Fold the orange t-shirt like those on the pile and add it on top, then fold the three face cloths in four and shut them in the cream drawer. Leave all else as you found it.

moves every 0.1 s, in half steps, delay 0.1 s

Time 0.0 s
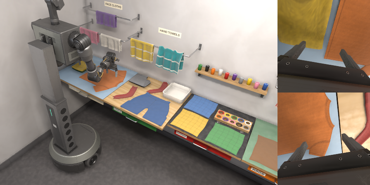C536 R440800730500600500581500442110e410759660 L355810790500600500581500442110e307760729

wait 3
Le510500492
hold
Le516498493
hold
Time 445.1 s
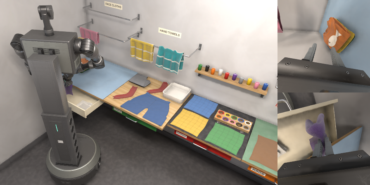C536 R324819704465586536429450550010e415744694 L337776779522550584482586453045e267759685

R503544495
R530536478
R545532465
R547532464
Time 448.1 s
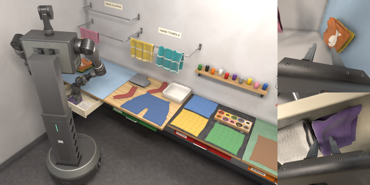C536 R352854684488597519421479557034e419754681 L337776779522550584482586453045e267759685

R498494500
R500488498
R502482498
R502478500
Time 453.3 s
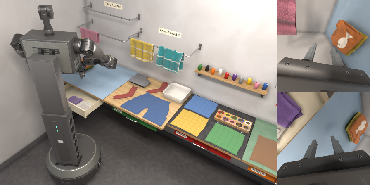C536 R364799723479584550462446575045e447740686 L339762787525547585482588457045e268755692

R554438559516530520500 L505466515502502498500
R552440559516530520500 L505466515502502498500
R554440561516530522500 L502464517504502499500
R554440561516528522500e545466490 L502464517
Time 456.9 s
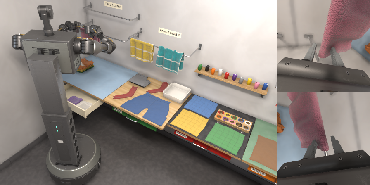C536 R396716803517546587529413540045e440712710 L355717832538543582475590464045e296717725

R503512521500500500497 L508512518500500500497
R500510508 L502510509
R498510500 L498510498
R495508495 L497512495500500500497
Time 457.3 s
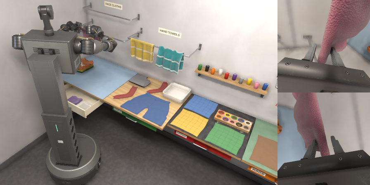C536 R397719807517546587529413540045e442708711 L357719836538543582475590465042e298714726

R495508495500498500497 L495508495
L497504497500500500497
R500502498500500500497
hold
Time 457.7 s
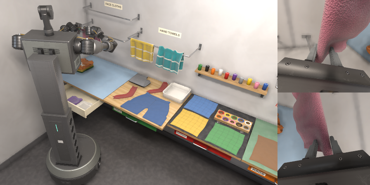C536 R396721807516546587529413541039e442709710 L357721835538543582475590465036e297716726

hold
hold
L500500500
hold
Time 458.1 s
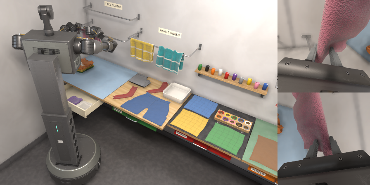C536 R397721806516546587529413540036e442709710 L357721835538543582475590465036e297715726

hold
hold
hold
hold
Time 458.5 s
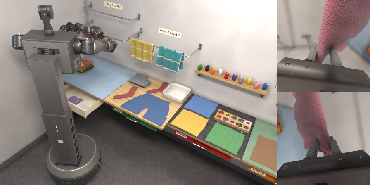C536 R397721806516546587529413540036e442709710 L357721835538543582475590464036e297715726

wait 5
R497498497 L497498497
R494494492 L494496492
R492494490 L492496490
R494492492500500500497 L492494490500500500497
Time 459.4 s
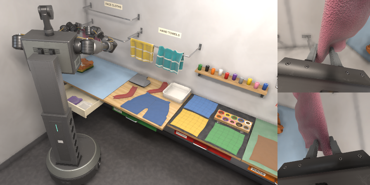C536 R396720806516546587529413541036e442709710 L356721834538543582474590464036e297716725

R497492497 L497494495
R500490500 L500492500500500500497
R503490503500500500497 L503490503
R505490505 L503490503500500500497
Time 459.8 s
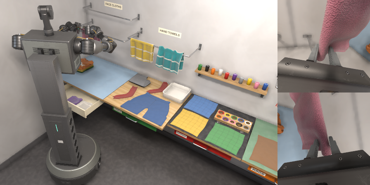C536 R395718805516546587529413541030e441710711 L356719834538543582474590465031e296717725

R503494503500500500497 L503492503
R500496500 L502496500500500500497
R498498500500500500497 L500498500
L498498500500500500497
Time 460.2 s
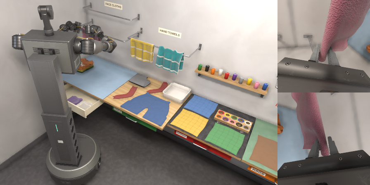C536 R396717806516546587529413541024e441710711 L356718834538543582474590465025e297715726

R500500500500500500497
L500500500500500500497
R500498500500500500497
L500498500500500500497
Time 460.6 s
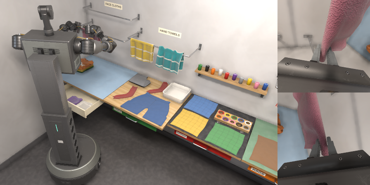C536 R396718806516547587529413541019e441710711 L356718834538543582474590464019e296715726

R502498500502500500497
L500498500500500500497
R502496500
hold
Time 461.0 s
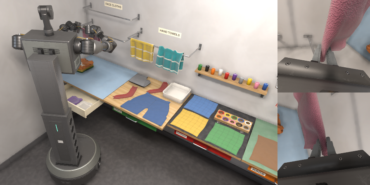C536 R396718806516546587529413541018e441710711 L356718834538543582474590464017e296715726

hold
hold
hold
R501494496 L499498496
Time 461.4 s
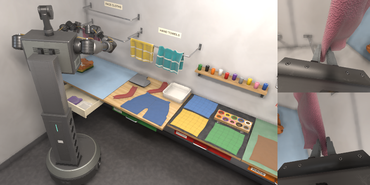C536 R396718806516546587529413541018e441710711 L356718834538543582474590464017e296715726

R502492492 L497496493
R500492490 L496494491
R501490488e498500500 L497492487
R499488485e496502499 L495492485
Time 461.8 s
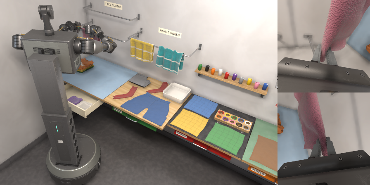C536 R396718805516546587529413541018e441711710 L356718834538543582474590464017e296716726

R500488484e494504499 L495492485
R497488485 L495492487
R499488487 L497492487
R499488487 L495492485
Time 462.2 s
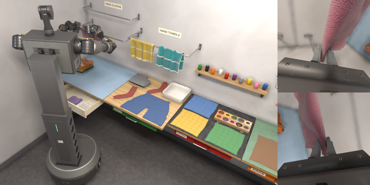C536 R396717803516546587529413541018e440712710 L355717832538543582474590464017e295718725

R499486485 L495490485
R500486484 L495490485
R499486485 L495492487
R501488488 L497492487e502510492
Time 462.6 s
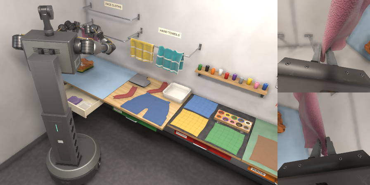C536 R395715801516547587529414541018e438714710 L354716830538543582474590464017e294719724

R501488488500502498497 L497492487
R501488488 L497492487
R500494490 L498494491500500500497
R501502494500500500497 L498500498
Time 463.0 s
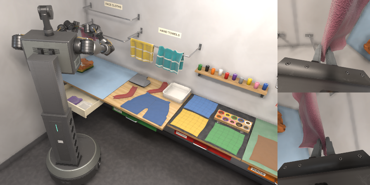C536 R395713798517547587529413541015e436716710 L353714828538543582474590465015e294721723

R500504498
R500502500500500500497 L500502500500500500497
hold
R500498500500500500497 L500498500500500500497
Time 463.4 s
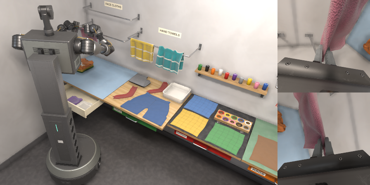C536 R396713798517547587529413541010e435718709 L353715828538543582474590464010e294721723

R500500500
hold
hold
hold
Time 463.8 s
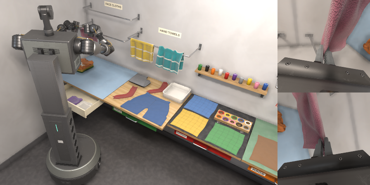C536 R395713798517547587529414541006e435718709 L353714828538544582474590464006e294721723

hold
hold
hold
hold
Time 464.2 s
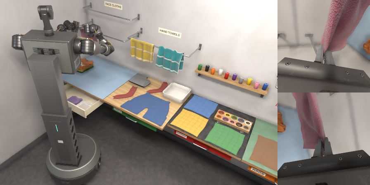C536 R395713798517547587529414541006e435718709 L353714828538544582474590464006e294721723

hold
hold
hold
hold
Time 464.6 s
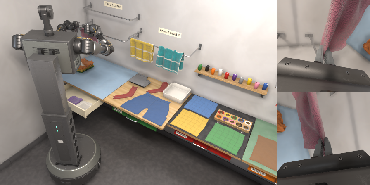C536 R395713798517547587529414541006e435718709 L353714828538544582474590464006e294721723

hold
hold
hold
hold
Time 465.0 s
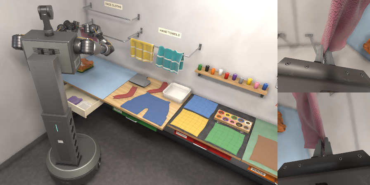C536 R395713798517547587529414541006e435718709 L353714828538544582474590464006e294721723

hold
hold
hold
hold
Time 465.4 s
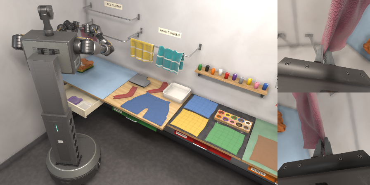C536 R395713798517547587529414541006e435718709 L353714828538544582474590464006e294721723

hold
hold
hold
R498498498502500498500 L500498498
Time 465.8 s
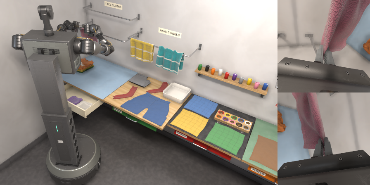C536 R395713798517547587529414541006e435718709 L353714828538544582474590464006e294721723

R491486486507500495500 L491486488502500498500
R484474470510500492500 L481474473
R478466460512500491500 L473466465502500498500
R475464457515500489500 L472460461502500498500
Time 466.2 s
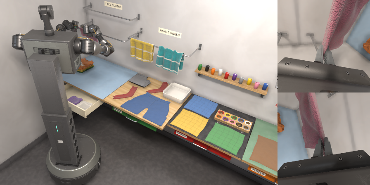C536 R394710794518542589526411537006e435719709 L351711824538543582475590465006e293723722

R477466458515500489500 L472462463503500497500
R483474459512500491500 L477468464502500498500
R496502462505498495500 L488500460500498500500
R508534465498496502500 L500534457495494503500
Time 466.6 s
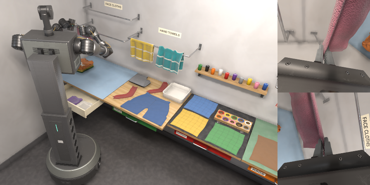C536 R389704786520532593520406528006e432722708 L346704816539540583476591467006e292727720

R516554465493494505500 L506554456493494503500
R519556463493494505500 L508554455493494503500
R517556463493496505500 L506558454493494505500
R514554464493496505500 L506558454493494505500
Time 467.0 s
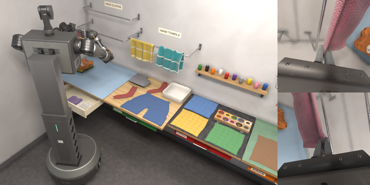C536 R392714779515536592521408533006e434732700 L348714807535544583476589462006e290735715

R514556464491494504500 L506558456493494505500
R518560465491494504500 L506562454493494505500
R522572468491496504500 L512572458491494504500
R525582473489496504500 L519586461491494504500
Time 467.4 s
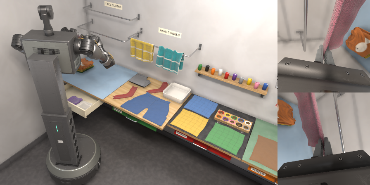C536 R395726772510542590523411539006e438740691 L349726798530549582475587457006e285740711

R526586477488496506500 L522588468489494504500e480514487
R523584481488496506500 L519586471489496504500e487514487
R525582481487496505500e608396502 L519582471491496504500e492512488
R527586480487496505500e591410490 L517582469491496504500e492510490
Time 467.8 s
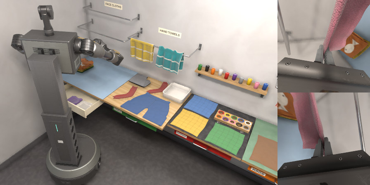C536 R400742767507548587524414546006e457730688 L354743791526556579474583450006e281743708

R528586478487496505500e569430485 L518582467491496504500
R530592474487494505500 L520588466489496504500
R530592474487494505500 L522590466489496504500
R530596474487496505500 L523594464489496504500
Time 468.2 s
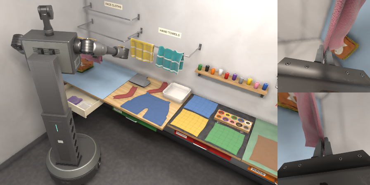C536 R405760762503557582525420554006e472715687 L358760785522561576474579444006e279745706

R529596474487496505500 L521592464489496504500
R529594474487496505500 L521592464489496504500
R529594474487494505500e512514474 L521592462489496504500
R529594474487494505500e509514477 L521592462489496504500
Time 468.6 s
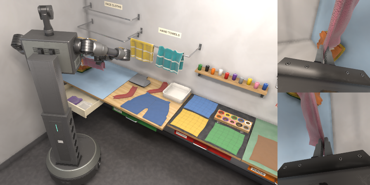C536 R411779757498564577526426562006e475717681 L362779778519567572474574438006e283747703

R526580477488496506500e504514480 L517578469491496504500
R516546485e503508488 L510544484
hold
hold
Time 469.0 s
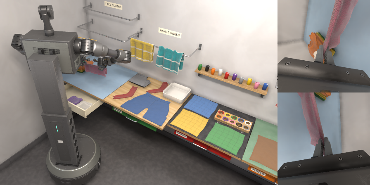C536 R415792754494568573526431567006e477719677 L366792773516571569474570434006e288749700

hold
hold
hold
hold
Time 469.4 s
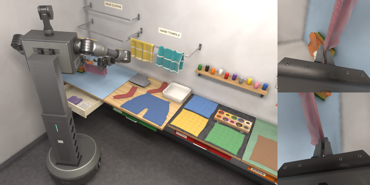C536 R415792754494568573526431567006e477719677 L366792773516571569474570434006e288750700

hold
hold
hold
hold
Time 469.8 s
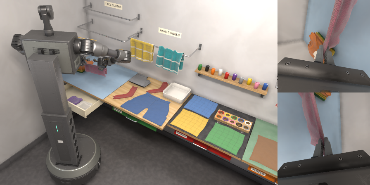C536 R415792754494568573526431567006e477719677 L366792773516571568474570433006e288750700

hold
hold
hold
hold
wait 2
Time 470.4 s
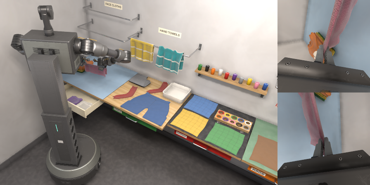C536 R415792754494568573526431567006e477719677 L366792773516571568474570433006e288750700

hold
R499514496 L497514497
R497528493 L495528493
R496538489 L494538490
R496536489 L494536488
R493534478 L490532479
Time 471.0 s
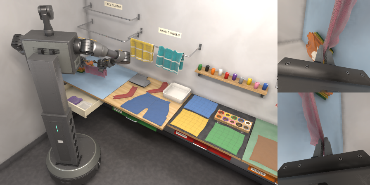C536 R414797753494568573526431567006e475722677 L365797772516571569474570434006e288750699

R489528469 L486526470
R484528462 L484526463
R484526462 L482526463
R484526462 L482526461
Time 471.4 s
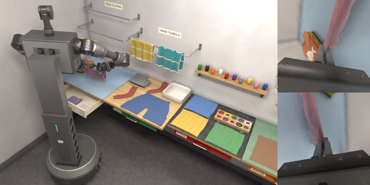C536 R412803747494568573526431567006e474726675 L363803766516571569474570434006e285752697

R484526462 L484526463
R485532460e486524491 L482532461
R483536457e482526490 L483536457
R482536455e480530487 L482538455
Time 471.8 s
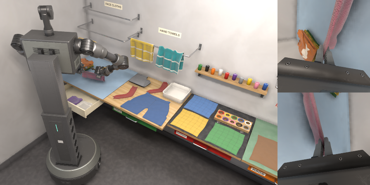C536 R409809739494568573526431567006e471731672 L360809758516571569474570434006e281755694

R482536455e479532485 L481536457
R482538455e479532485 L481536457
R484536455 L481536457
R483534457 L481536459
